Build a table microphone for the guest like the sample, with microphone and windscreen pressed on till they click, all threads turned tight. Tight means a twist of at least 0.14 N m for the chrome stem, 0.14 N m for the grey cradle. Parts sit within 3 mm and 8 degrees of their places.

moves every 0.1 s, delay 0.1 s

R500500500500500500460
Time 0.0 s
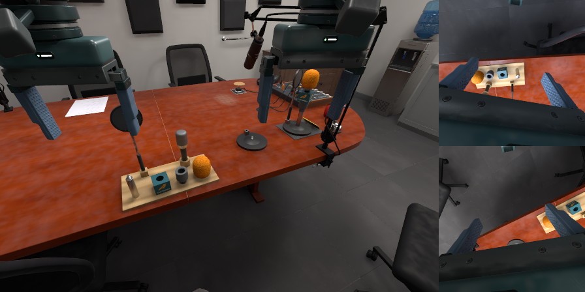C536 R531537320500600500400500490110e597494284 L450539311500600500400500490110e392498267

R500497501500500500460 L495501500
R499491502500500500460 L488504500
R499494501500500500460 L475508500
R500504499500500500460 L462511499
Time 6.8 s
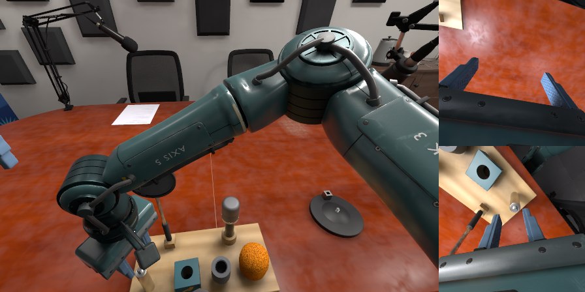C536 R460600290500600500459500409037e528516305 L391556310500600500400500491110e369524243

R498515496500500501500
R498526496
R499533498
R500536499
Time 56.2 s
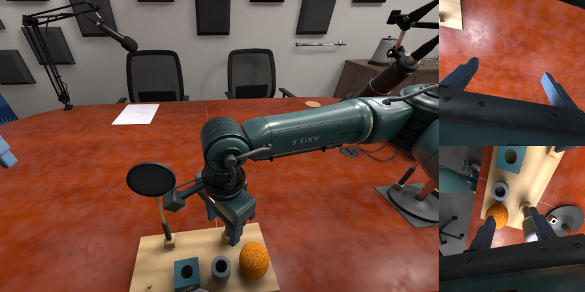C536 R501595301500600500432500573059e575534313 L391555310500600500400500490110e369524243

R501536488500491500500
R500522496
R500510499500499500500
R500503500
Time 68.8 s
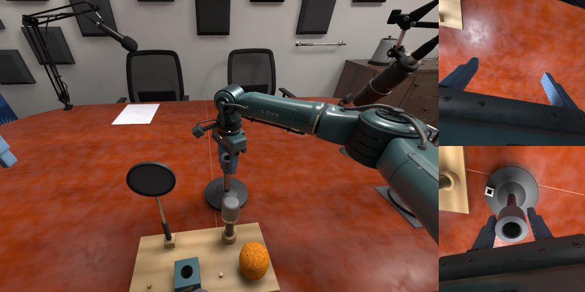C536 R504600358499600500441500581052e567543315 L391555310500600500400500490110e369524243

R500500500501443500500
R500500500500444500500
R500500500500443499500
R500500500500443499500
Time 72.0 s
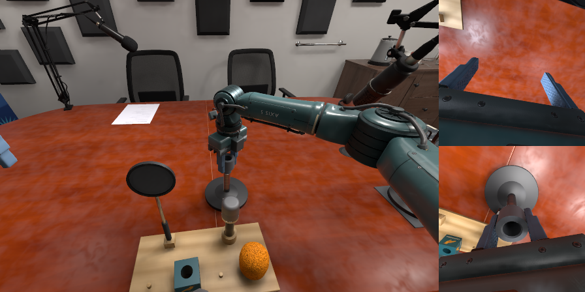C536 R504600358500600500578500563042e566543315 L391555310500600500400500490110e369524243

R499500501500557501500
R499500501500558501500
R499500501500557501500
R500500501500558501500
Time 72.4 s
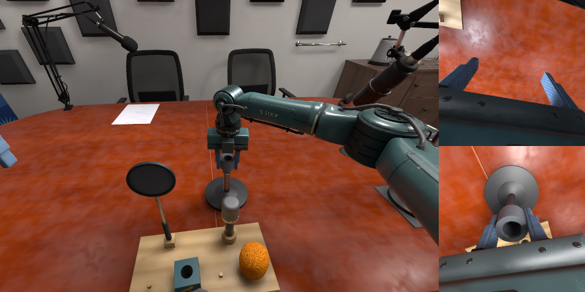C536 R504600358500600499599500485042e566543315 L391555310500600500400500491110e369524243

R500500501501557501500
R500500501501558501500
R500500501500557501500
R500500501501557500500
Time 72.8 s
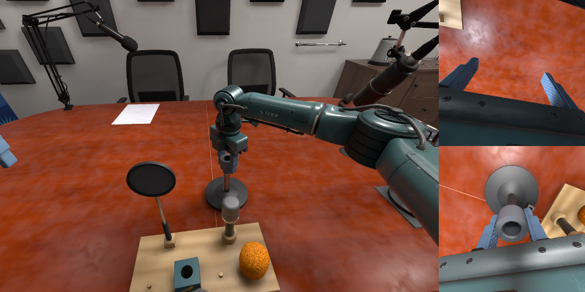C536 R504600358500600499555499417042e566543315 L391555310500600500400500491110e369524243

R500500501501557500500
R500500501500557500510
R500500501501542500500
R500500500501520500500
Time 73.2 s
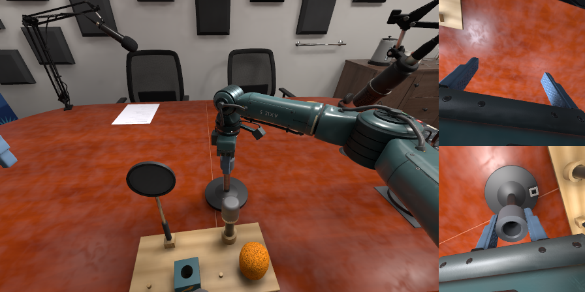C536 R504600358500600499477499403047e566543315 L391555310500600500400500490110e369524243

hold
hold
hold
R500500500500477500500
R500500500500454500500
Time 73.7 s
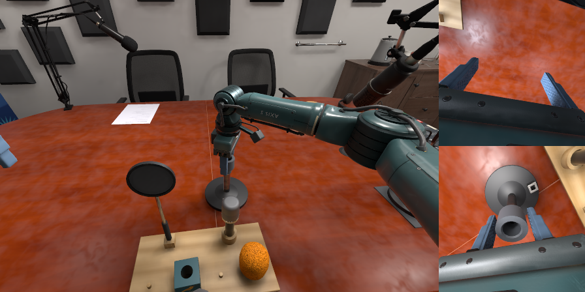C536 R504600358499600500468500405052e566543315 L391555310500600500400500490110e369524243

R500500500500443500500
R500500500500443500500
R500500500500443500500
R500500500500443500500
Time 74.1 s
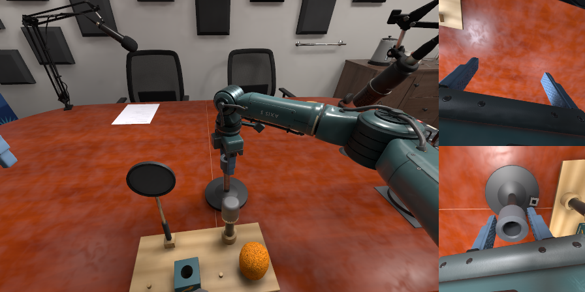C536 R504600358499600500540500409052e566543315 L391555310500600500400500491110e369524243

R500500500501443500500
R500500500501442500500
R500500500500443500500
R500500500500443500500
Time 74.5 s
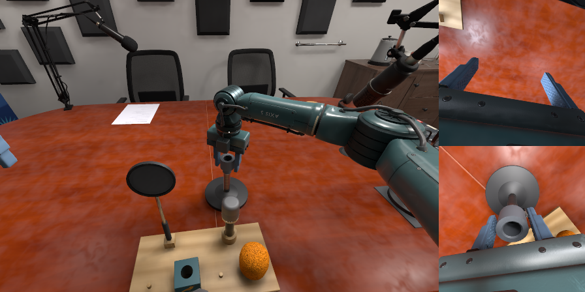C536 R504600358499600500595501469052e567543315 L391555310500600500400500491110e369524243

R500500500500443500500e501495500
R500500500501443500500
R500500501501443500500
R500500500500443500500
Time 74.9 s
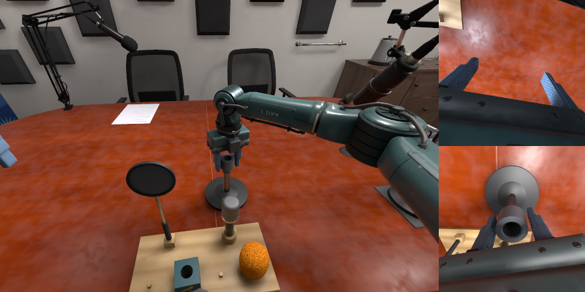C536 R504600358499600500587501549052e567542315 L391555310500600500400500490110e369524243

R500500500500442500500
R500500500500443500500
R500500500500442500500
R500500500500443500500
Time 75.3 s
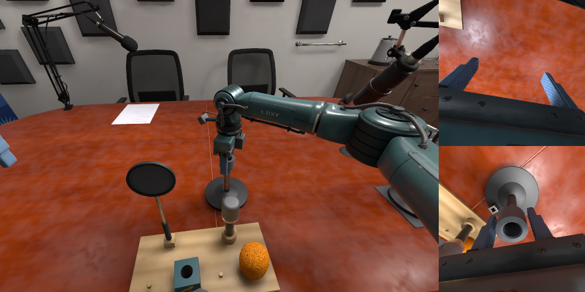C536 R504600358499600500523500597052e567542315 L391555310500600500400500490110e369524243

R500500500500443500500
R500500500500443500500
R500500500501442500500
R500500500501443500500
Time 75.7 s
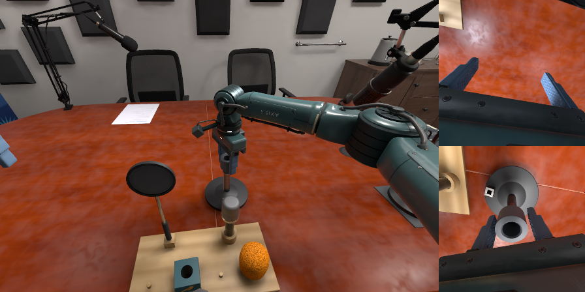C536 R504600358499600499443500582052e566542315 L391555310500600500400500491110e369524243

R500500500500443500500
R500500500500443500500
R500500500500442500500
R500500500500443500500
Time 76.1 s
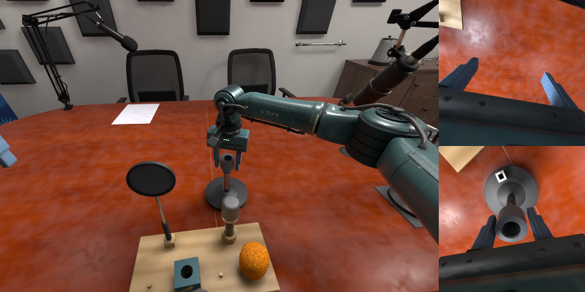C536 R504600358499600500401499513052e567543315 L391555310500600500400500491110e369524243

R500500500500444500500
R500500500501447500500
R500500500501466500500
R500500500500487499500
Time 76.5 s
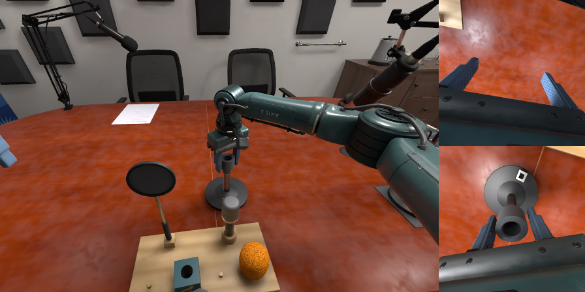C536 R504600358499600500422499437052e567543315 L391555310500600500400500491110e369524243

hold
R500500500500500500460
R500500500500500500460
R500500500500500500460
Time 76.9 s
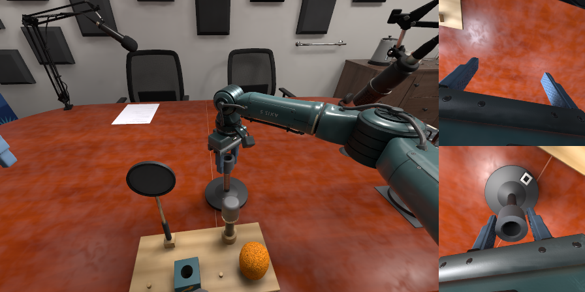C536 R504600358499600500430499428046e566543315 L391555310500600500400500490110e369524243

R500500500500500500490
R500500500500504500490
R500500500500523500490
R500500500500544500500
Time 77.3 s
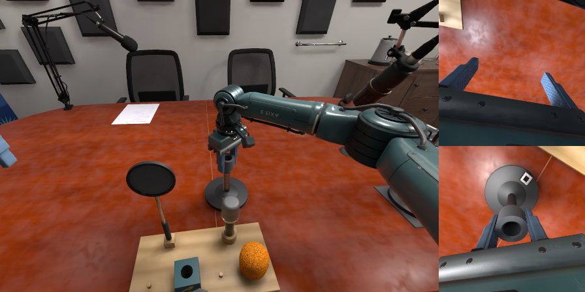C536 R504600358499600500429499430042e566543315 L391555310500600500400500490110e369524243

R500500500500555500500
R500500500500558500500
R500500500500558500500
R500500500500557500500
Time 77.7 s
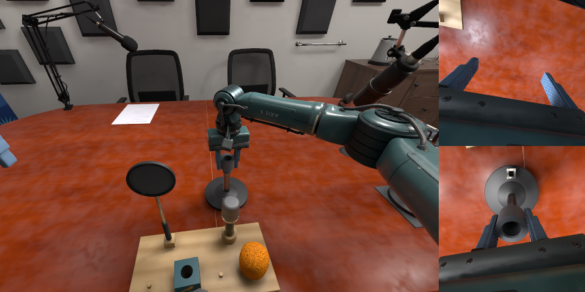C536 R504600358500600500400500495042e566543315 L391555310500600500400500490110e369524243

R500500500500557501500
R500500500500557501500e500497501
R499500500500557500500
R499500500500558501500
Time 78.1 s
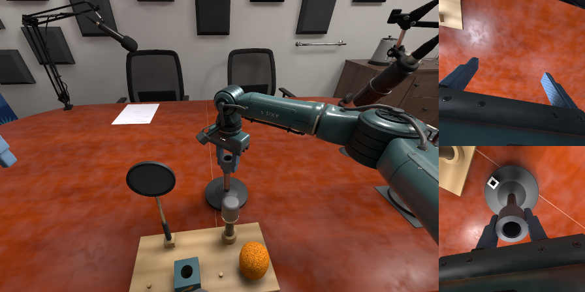C536 R504600358500600500428500570042e567543315 L391555310500600500400500491110e369524243

R499500500500557501500
R499500500500557501500
R499500500500557501500
R499500500500558501500
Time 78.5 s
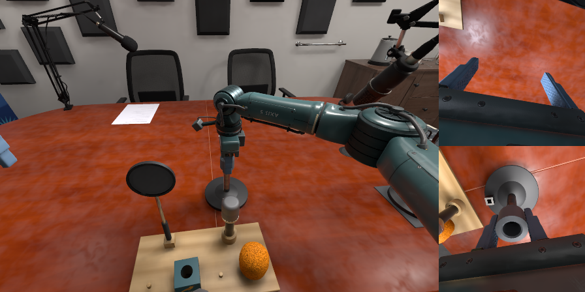C536 R504600358500600500503500600042e566542315 L391555310500600500400500491110e369524243

R499500500500557501500
R499500501500557501500
R499500501500557501500
R499500501500558501500
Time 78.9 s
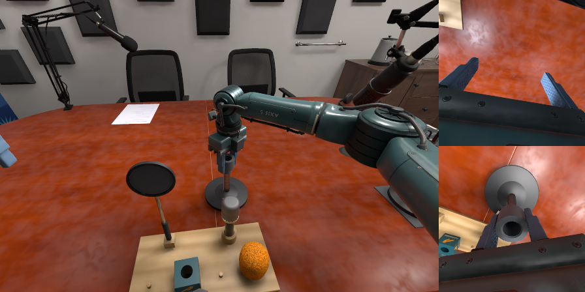C536 R504600358500600499576500565042e566543315 L391555310500600500400500491110e369524243

R499500501500557501500
R499500501501557501500
R500500501501557501500
R500500501500557501500
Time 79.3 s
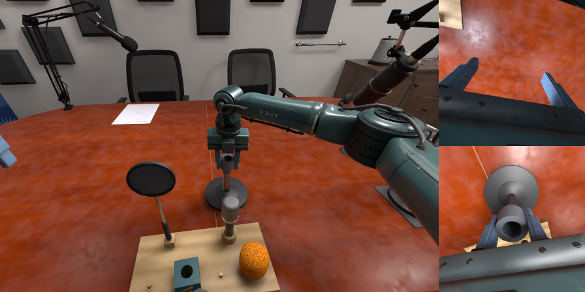C536 R504600358500600499599500487042e566543315 L391555310500600500400500490110e369524243

R500500501500558501500
R500500501501558500500
R500500501500557500500
R500500501500557500500
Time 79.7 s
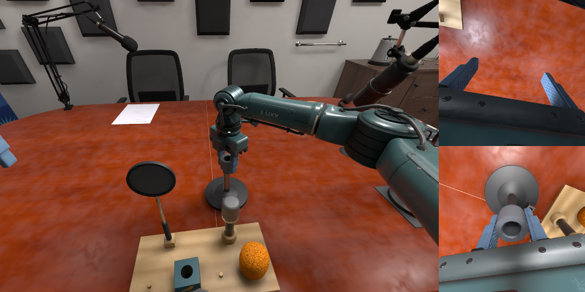C536 R504600358500600499557500418042e566543315 L391555310500600500400500490110e369524243

R500500501501557500500
R500500500500553500510
R500500500500534500500
hold
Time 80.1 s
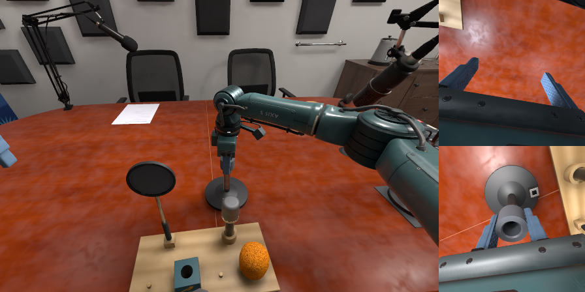C536 R504600358499600499480499402046e566543315 L391555310500600500400500490110e369524243

hold
hold
R501500500500500500500
hold
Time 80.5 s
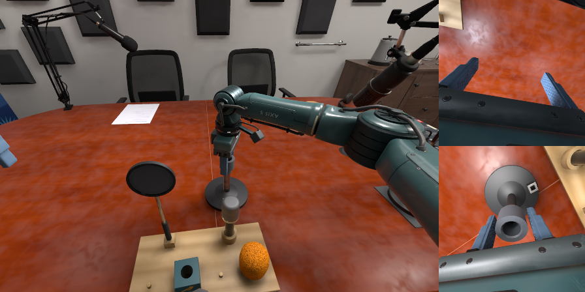C536 R504600358499600500469499405052e566543315 L391555310500600500400500491110e369524243

R500500500
hold
R500500500500496500500
R500500500500477500500
R500500500500456500500
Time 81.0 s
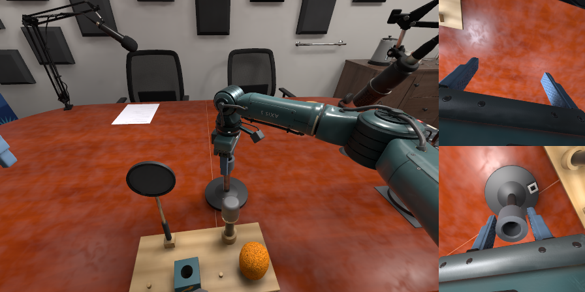C536 R504600358499600499470499405052e567543315 L391555310500600500400500491110e369524243

R500500500501445500500
R500500500501443500500
R500500500500442500500
R500500500500442500500
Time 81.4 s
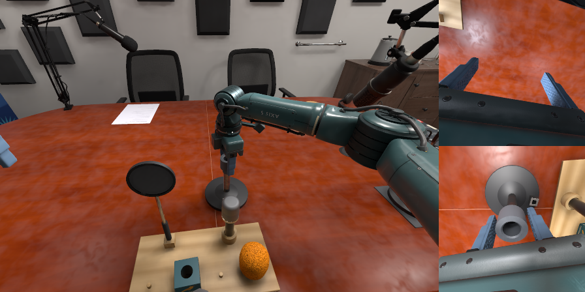C536 R504600358499600500540500408052e567543315 L391555310500600500400500491110e369524243

R500500500500443500500
R500500500500443500500
R500500500500443500500
R500500500501443500500
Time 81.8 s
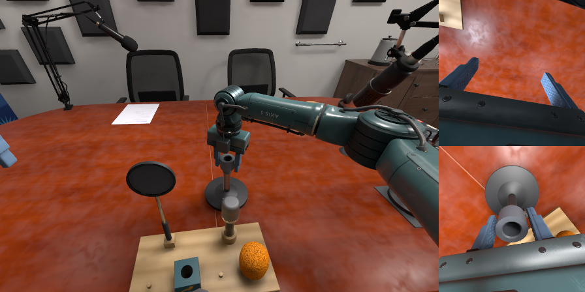C536 R504600358499600499595500468052e566543315 L391555310500600500400500490110e369524243

R500500500501443500500
R500500501500443500500
R500500501500443500500e500495500
R500500500500443500500
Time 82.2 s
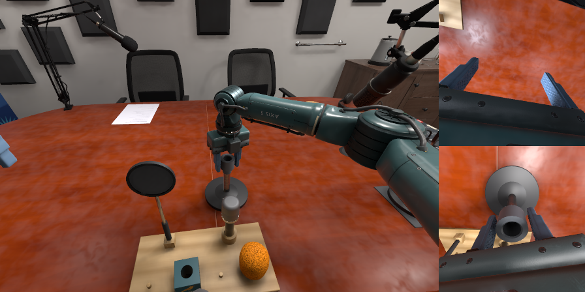C536 R504600358499600500587501549052e566543315 L391555310500600500400500490110e369524243

R500500500500442500500
R500500500500447500500
R500500500500466500500
R500500500500486500500
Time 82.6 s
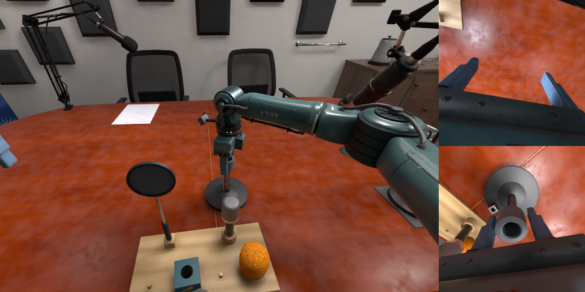C536 R504600358500600499524501597052e566542315 L391555310500600500400500491110e369524243

hold
R499500500500500500460
R500500499500501500460
R500500500500501500460
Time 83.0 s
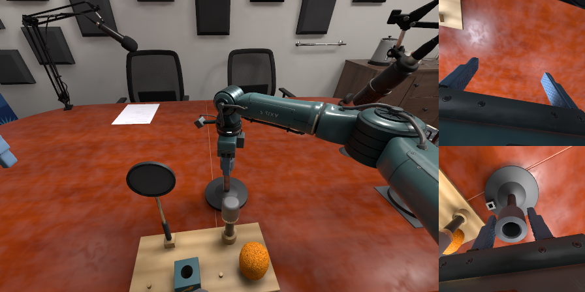C536 R504600358500600499512501599050e566543315 L391555310500600500400500490110e369524243

R500500500500500500460
R500500500500504500490
R500500500500523500490
R500500500500544500490
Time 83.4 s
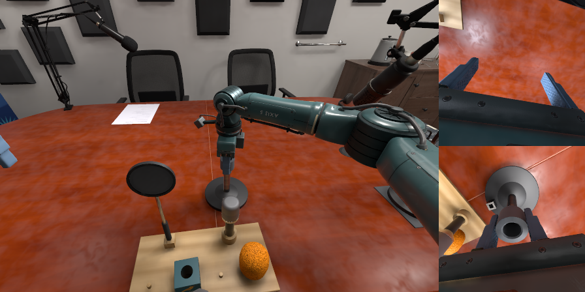C536 R504600358500600500514501599042e566543315 L391555310500600500400500490110e369524243

R500500500500555500500
R500500500500557500500
R500500500500557500500
R500500500500557500500
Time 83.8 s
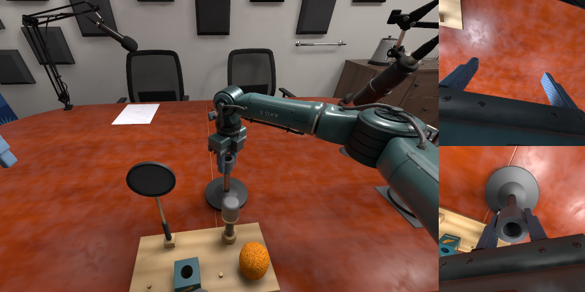C536 R504600358500600500576501565042e566543315 L391555310500600500400500490110e369524243

R500500500500557500500
R500500500500557500500
R500500500500557500500
R500500500500558501500
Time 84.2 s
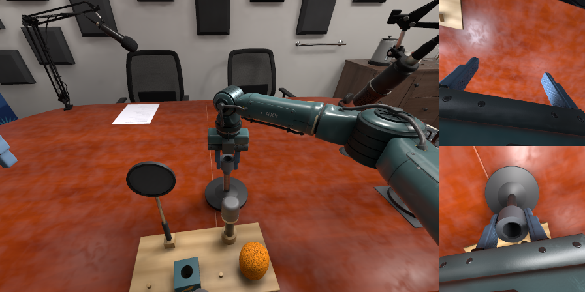C536 R504600358500600500599500488042e566543315 L391555310500600500400500490110e369524243

R500500500500558501500
R499500500500558500500
R499500500500557500500
R499500500500557501500
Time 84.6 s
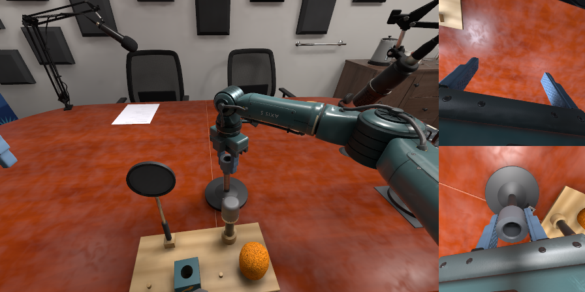C536 R504600358500600500558500418042e566543315 L391555310500600500400500491110e369524243

R499500500500557501500
R499500500500554501510
R499500500500534501500
R500500500500513500500
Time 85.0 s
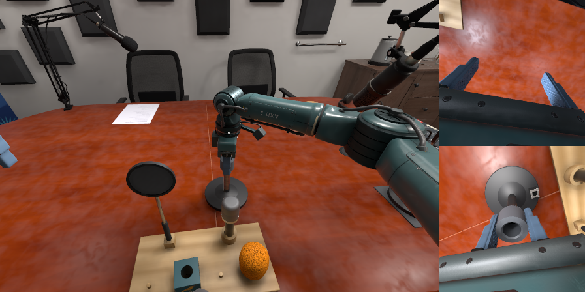C536 R504600358499600500481500402047e566543315 L391555310500600500400500491110e369524243

hold
R500500500500496500500
R500500500500477500500
R500500500500456500500
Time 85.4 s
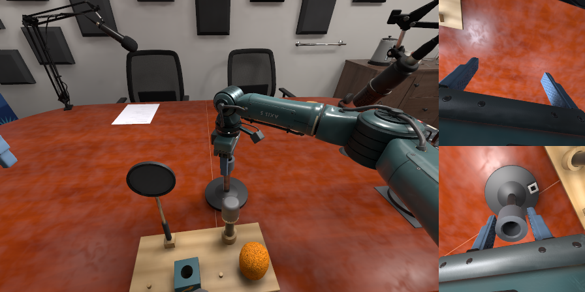C536 R504600358500600500471500404052e566543315 L391555310500600500400500491110e369524243

R500500500500445500500
R500500500500443500500
R500501500500443500500
R500501500500443500500
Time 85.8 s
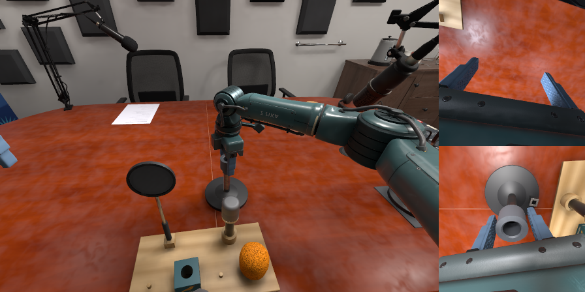C536 R504600358499600500541500409052e566543315 L391555310500600500400500491110e369524243

R500500500501442500500
R500500500501443500500
R500500501500443500500
R500500501500443500500
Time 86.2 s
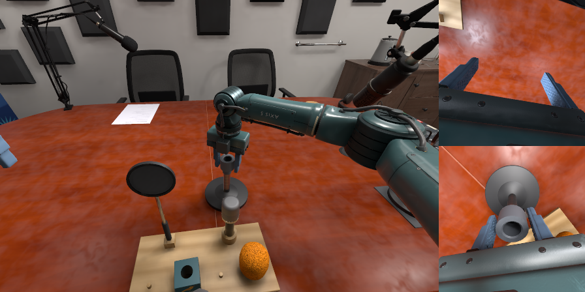C536 R504601358499600500595501470052e567543315 L391555310500600500400500490110e369524243

R500500500500443500500
R500500499500443500500
R500500500500442500500
R500500500501442500500
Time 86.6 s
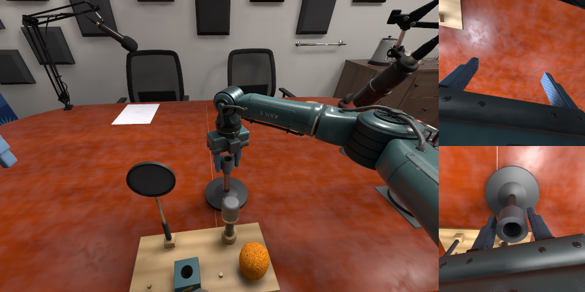C536 R504601358499600499587501550052e566544315 L391555310500600500400500490110e369524243

R500500500501443500500
R500500500500443500500
R500500500500443500500
R500500500500442500500
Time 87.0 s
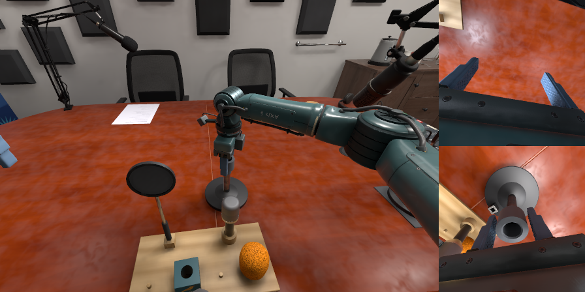C536 R504601358499600500521500598052e566544315 L391555310500600500400500490110e369524243

R501500500500443500500
R500500500500443500500
R500500500500443500500
R500500500500442500500
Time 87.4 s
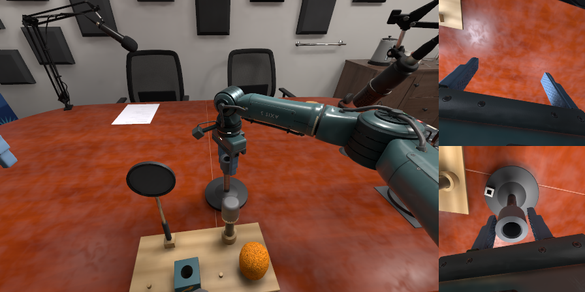C536 R504601358499600500442500581052e567544315 L391555310500600500400500490110e369524243

R500500500500442500500
R500500500501442500500
R500500500501443500500
R500500500500447500500
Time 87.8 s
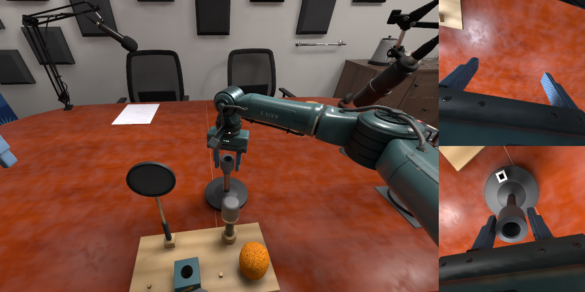C536 R504601358499600500401499511052e567544315 L391555310500600500400500490110e369524243

R500500500500466500500
R500500500500487500500
hold
R500500500500500500500
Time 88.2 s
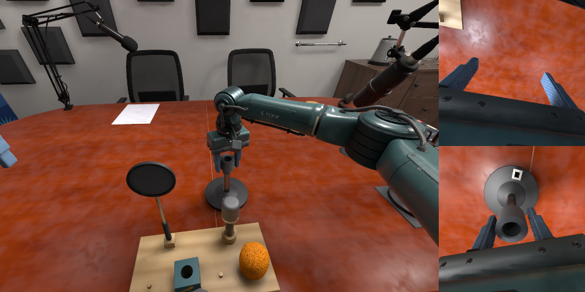C536 R504601358499600500408499461052e567544315 L391555310500600500400500491110e369524243

hold
R500500500500500500460
R500500500500500500460
R500500500500500500460
R500500500500500500460
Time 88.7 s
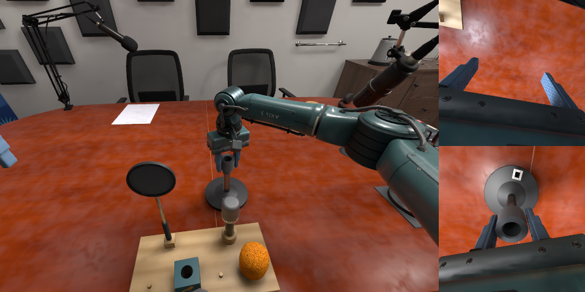C536 R504601358499600500408499460043e567544315 L391555310500600500400500490110e369524243

R500500500500504500490
R500500500500522500490
R500500500500542500490e499496501
R500500500500552500500
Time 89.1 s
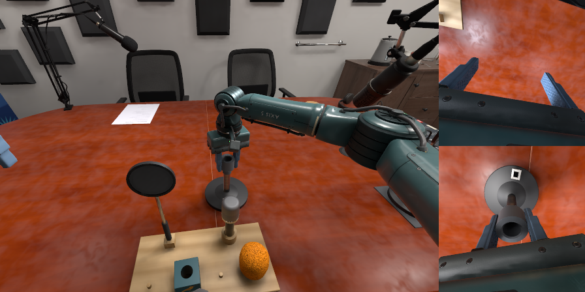C536 R504601358499600500404499472042e567544315 L391555310500600500400500490110e369524243

R500500500499554500500
R500500500499555500500
R500500500500555500500
R500500500499555500500
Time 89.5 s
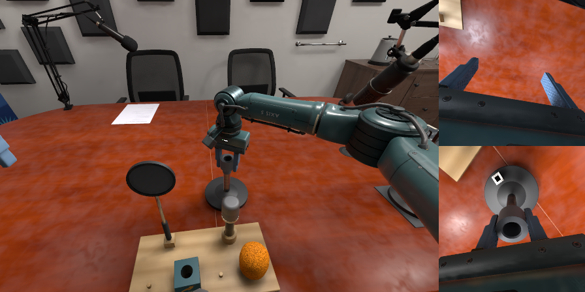C536 R504600358499600500412499547042e567542315 L391555310500600500400500490110e369524243

R500500500499554500500
R500500500500555500500
R500500500499554501500
R500500500499554501500
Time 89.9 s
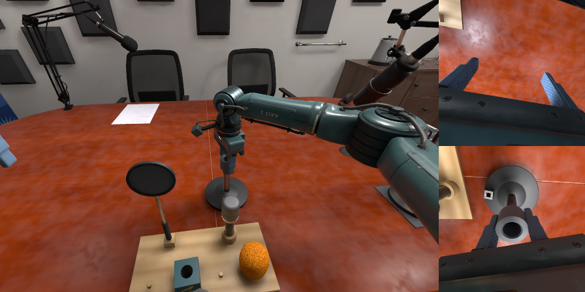C536 R504600358500600500472500596042e567542315 L391555310500600500400500491110e369524243

R499500500500555501500
R499500500500555501500
R499500500500555501500
R499500500500554501500
